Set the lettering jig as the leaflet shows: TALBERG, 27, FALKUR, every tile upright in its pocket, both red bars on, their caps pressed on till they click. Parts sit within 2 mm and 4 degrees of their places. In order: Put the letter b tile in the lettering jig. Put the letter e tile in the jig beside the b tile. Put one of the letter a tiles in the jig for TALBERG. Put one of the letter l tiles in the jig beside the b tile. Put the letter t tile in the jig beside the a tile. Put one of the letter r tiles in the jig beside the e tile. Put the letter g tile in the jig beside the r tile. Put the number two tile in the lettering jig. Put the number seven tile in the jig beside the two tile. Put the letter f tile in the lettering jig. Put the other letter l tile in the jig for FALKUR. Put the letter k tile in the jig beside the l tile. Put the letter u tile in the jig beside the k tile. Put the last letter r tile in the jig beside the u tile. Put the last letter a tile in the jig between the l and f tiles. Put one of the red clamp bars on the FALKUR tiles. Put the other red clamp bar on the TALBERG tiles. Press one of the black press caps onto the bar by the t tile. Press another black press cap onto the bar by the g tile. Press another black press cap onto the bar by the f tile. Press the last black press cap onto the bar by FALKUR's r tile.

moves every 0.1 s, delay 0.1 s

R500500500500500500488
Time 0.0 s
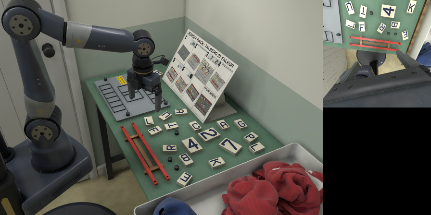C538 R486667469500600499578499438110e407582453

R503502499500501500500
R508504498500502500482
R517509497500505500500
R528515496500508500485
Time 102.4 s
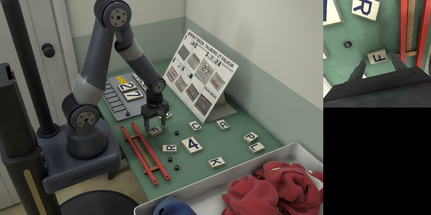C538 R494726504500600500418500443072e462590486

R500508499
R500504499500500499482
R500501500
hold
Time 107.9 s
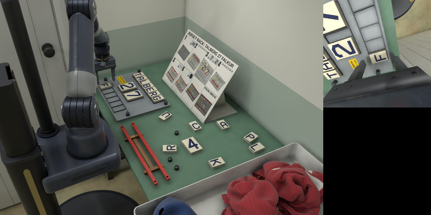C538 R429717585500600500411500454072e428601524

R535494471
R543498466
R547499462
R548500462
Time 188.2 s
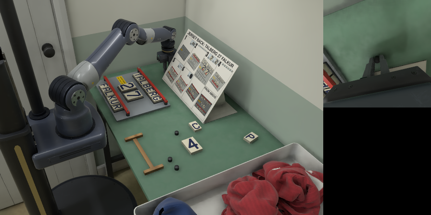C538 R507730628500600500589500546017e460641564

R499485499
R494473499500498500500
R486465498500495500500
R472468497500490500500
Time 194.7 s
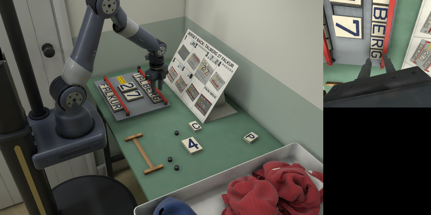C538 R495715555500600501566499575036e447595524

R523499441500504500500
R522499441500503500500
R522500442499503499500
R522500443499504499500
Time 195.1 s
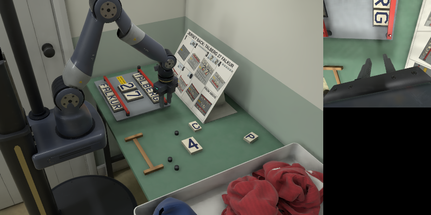C538 R505715530499600501570500572036e452593512

R522500444499504500500
R520500450499503500500
R516501460
R511504472500501499500
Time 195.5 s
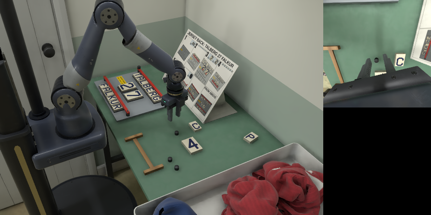C538 R514715507500600501573500568036e457595502

R506508483
R503509493499501500500
R501507498
hold
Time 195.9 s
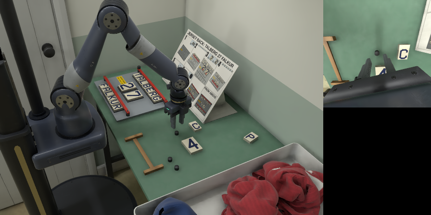C538 R517719501500600500574500567036e460597498

hold
hold
R500500500
R500501500
R499505500
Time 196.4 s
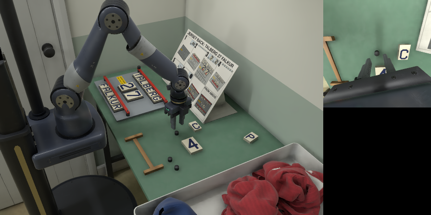C538 R517719500500600500574500567036e461597498

R499510500
R499515501
R499518501
R499516500
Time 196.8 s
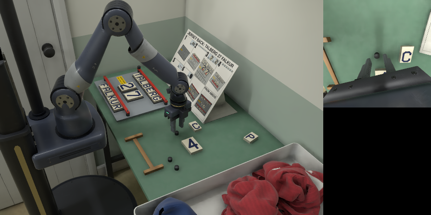C538 R517725501500600500574500567036e464599498

R499513500500500500492
R499509500
R499505500500500499478
hold
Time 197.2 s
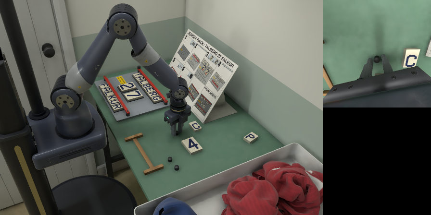C538 R517730501500600500574500567024e468602499

hold
hold
R499499499
R499493499
R499485501
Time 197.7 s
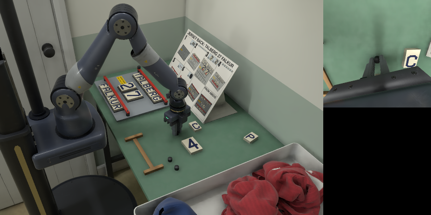C538 R516730501500600500574500567017e468602499

R499475506
R497467512
R494470524
R491478537
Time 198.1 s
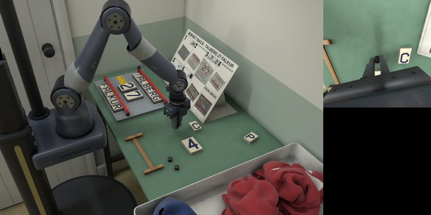C538 R516720503501600500574499567017e461597500

R489489548
R488496555501500501500
R487499559
R486500559
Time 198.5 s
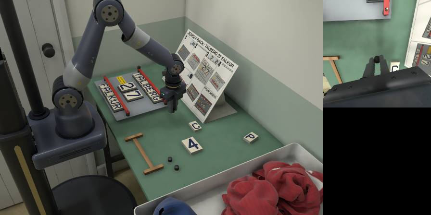C538 R512714523500600500574500567017e455594508

R488500552
R491500542
R494501527
R496502517
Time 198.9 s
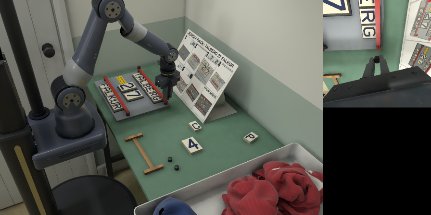C538 R506714546500600500574500567017e453596518

R498504507
R499505501
R500504499
hold
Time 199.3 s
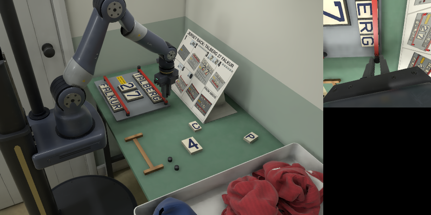C538 R505716551500600500574500567017e454597521

hold
hold
R500502499
R500504499
hold
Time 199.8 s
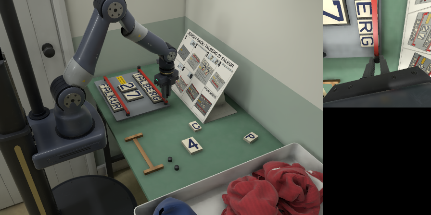C538 R505717551500600501574500567017e454597521

hold
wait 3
R499500500
hold
R499499500
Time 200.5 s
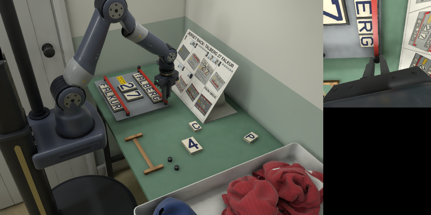C538 R505718551500600501574500567017e455598522

hold
hold
R499500499
R498502500
R498504500
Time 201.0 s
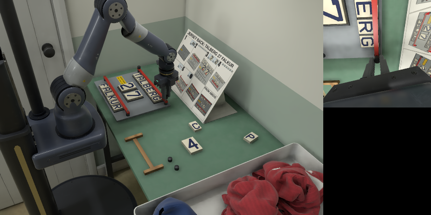C538 R505718551500600501574500567017e455598522

R498505500
R499504500
R500504500
R500505499
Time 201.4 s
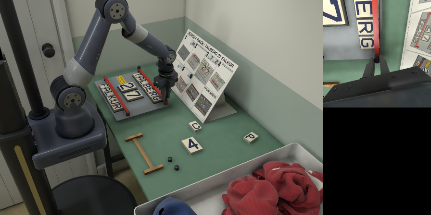C538 R505720551500600500574500567017e455598522

R499505499
R499504499
R499505499
R499505500
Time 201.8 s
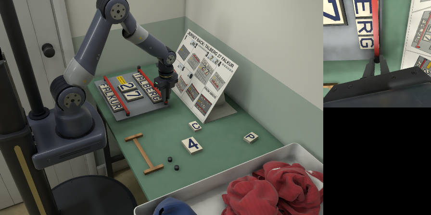C538 R505721551500600501574499567017e456599523

hold
hold
R499503500
R499501500500500500514
R499501500500500500511
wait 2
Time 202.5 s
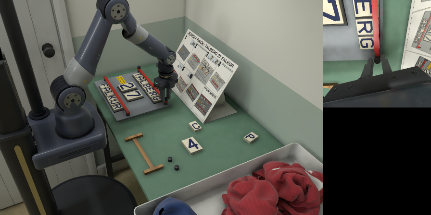C538 R505722551500600500574500567029e456599523

hold
R500498499
R500497499
R500492499
R499487498500499500508
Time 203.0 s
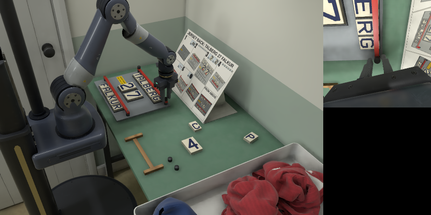C538 R505721551500600500574500567028e456599523

R500486494
R501487488
R502492476
R503497465
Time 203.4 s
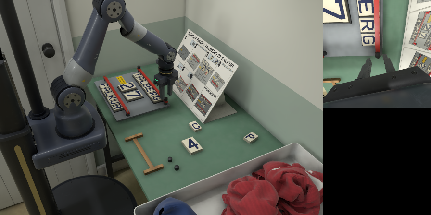C538 R505716549500600500574500568036e453596520

R504500453
R505500445
R505500441
R505500441
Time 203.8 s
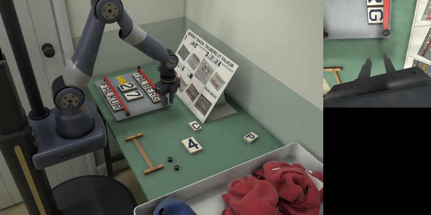C538 R507715529500600501574500568036e453594510

R506500440
R506500439
R506499440
R506499440
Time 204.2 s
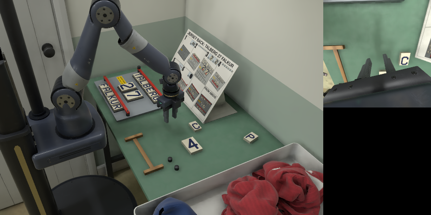C538 R510715503500600501574499568036e454593499

R506500439
R506500440
R506500441
R506500443
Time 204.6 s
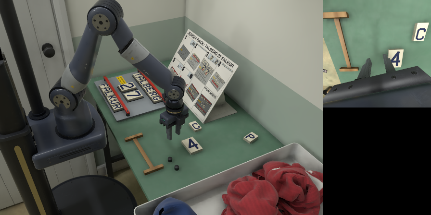C538 R513715477500600501574500568036e456594487

R505500452
R504501461
R502505474
R501509484
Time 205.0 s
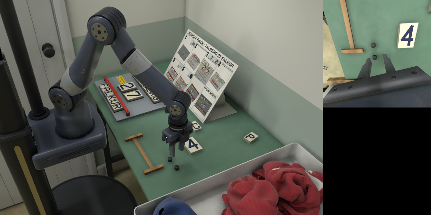C538 R515715455500600501574500568036e459598477

R501509494
R500507498
hold
R499501501
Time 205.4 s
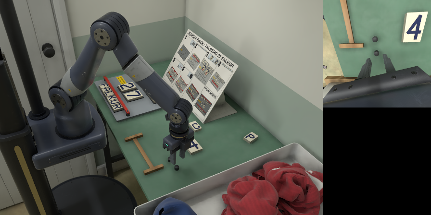C538 R515719451500600500574500568036e461600474

hold
hold
hold
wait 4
R499505501
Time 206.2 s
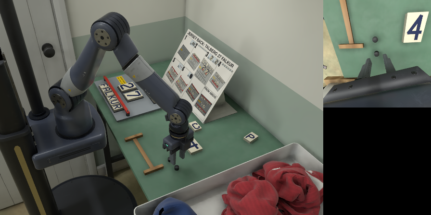C538 R515720451500600500574500568036e461600474

R499511500
R498515500
R498517500
R499516500
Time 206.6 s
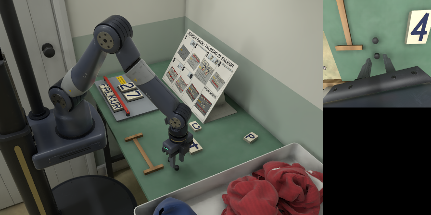C538 R515725451500600500574500568036e463602473

R499513500500501499492
R499508500
R500505500500500500477
R500502500
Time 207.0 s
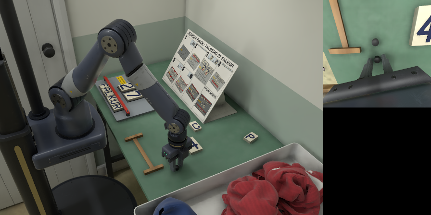C538 R515730451500600500574500567024e466605472

hold
hold
R499498500
R499493500
R499486501
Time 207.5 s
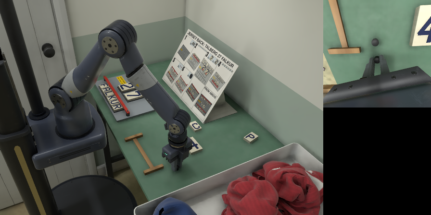C538 R515730451500600500574500567017e467605472

R497475506
R493467512
R486470522
R480479533
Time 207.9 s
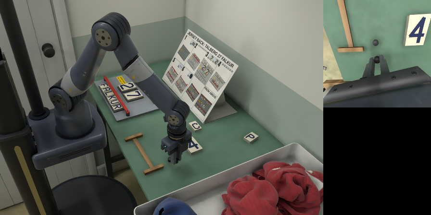C538 R513720454500600500574500567017e460599475

R474489544
R470496551
R468500553
R468500554
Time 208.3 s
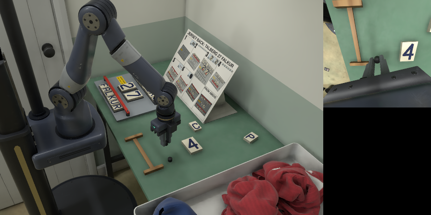C538 R503714472500600500574500567017e450591485

R468500554
R468500554
R468500555
R468500555
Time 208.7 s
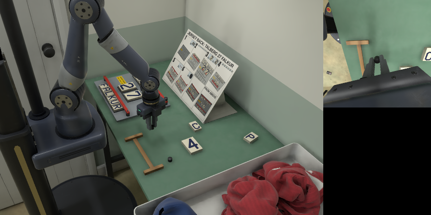C538 R488715495501600499574500567017e440586496

R468499555501500501500
R468499554
R468500554
R468500555
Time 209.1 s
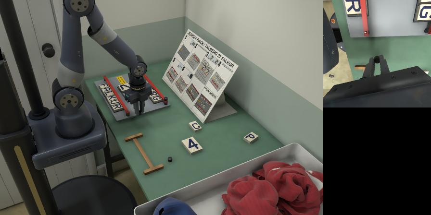C538 R474714519501600499574500567017e431584504

R468500556
R469500554
R468500555
R468499555
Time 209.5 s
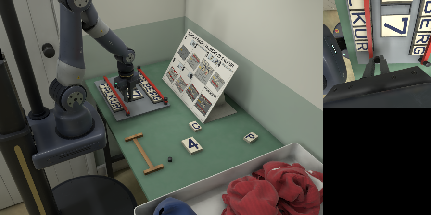C538 R460714543501600500574500567017e427584512

R468499556
R468500556
R468500555
R468500555
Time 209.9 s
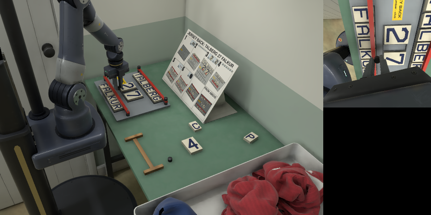C538 R445714567501600500574499567017e423587523

R469500555
R470500554
R473499547
R478500539
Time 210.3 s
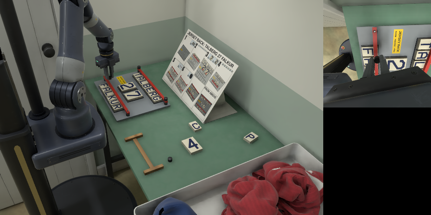C538 R432714591501600500574499567017e419592536

R485501526
R491502515
R496504507
R500506502
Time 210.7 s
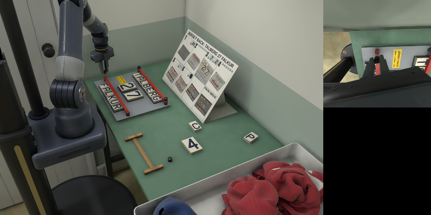C538 R424715603500600500574499567017e416596544

hold
R500501499
hold
hold
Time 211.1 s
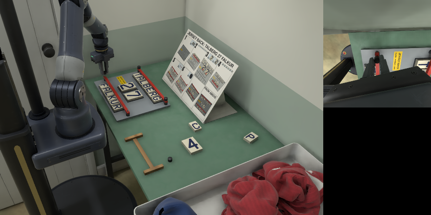C538 R424717604500600501574499567017e416597545

hold
hold
R501499499
R501499498
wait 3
R501501500
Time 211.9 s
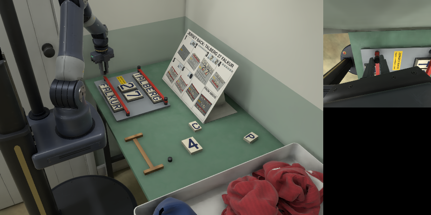C538 R424717603500600501574499567017e416597545

R501503500
hold
hold
R500500499
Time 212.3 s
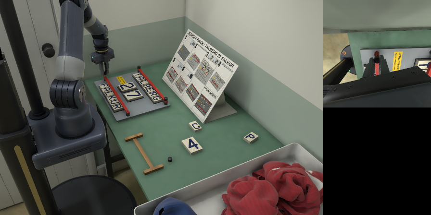C538 R424718604500600501574499567017e416597546

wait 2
R500501500
R499504500
R499505500
R500504499
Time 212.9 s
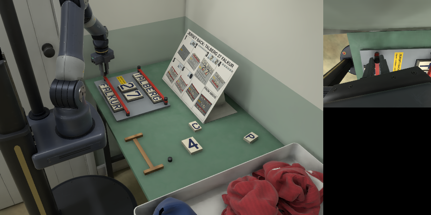C538 R424719604500600501574499567017e416598547

R501504499
R500504499
R500504499
R500504499
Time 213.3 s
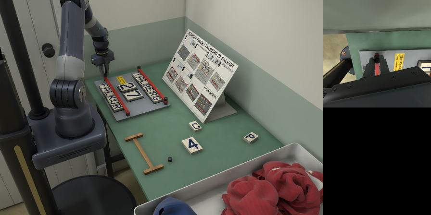C538 R424721604500600501574499567017e416599548

R500505499
hold
R501505499
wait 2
R501503499
R501501499499499500514
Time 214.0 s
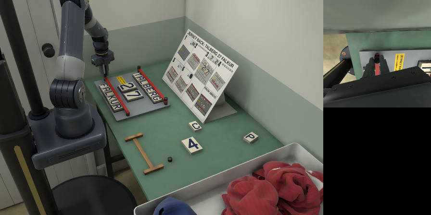C538 R424721604500600501574499567017e416599548

R501501499499499500511
R501501499500500500500
R500499499
hold
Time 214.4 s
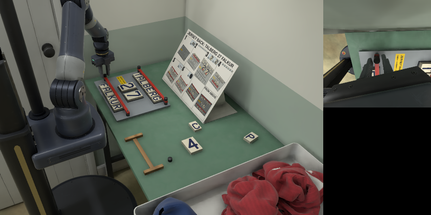C538 R424722604500600500574500568028e416599549

hold
R500498499
R500492499
R501487498500500500508
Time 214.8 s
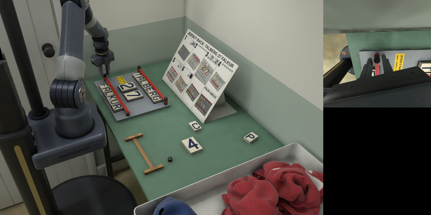C538 R424721604500600500574500568028e416599548

R503486494
R507487488
R514492477
R520497466
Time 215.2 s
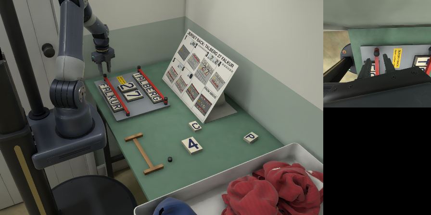C538 R426715600500600500574500568036e416596543

R526499455
R530499448
R532500445
R533500444
